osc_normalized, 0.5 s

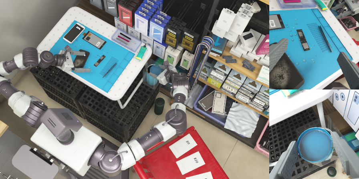R 688 -80 703, 19 76 -62, 97 -24 0, 65. L 471 247 831, 61 -56 -56, -61 -78 11, 104. Camera -63 -432 2473, 31 20 -93, 54 -84 -1

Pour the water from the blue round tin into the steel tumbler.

[0.073, -0.009, -0.161, -0.224, 0.005, 0.077, -0.17, 0.000, 0.000, 0.000, 0.000, 0.000, 0.000, -1.00]
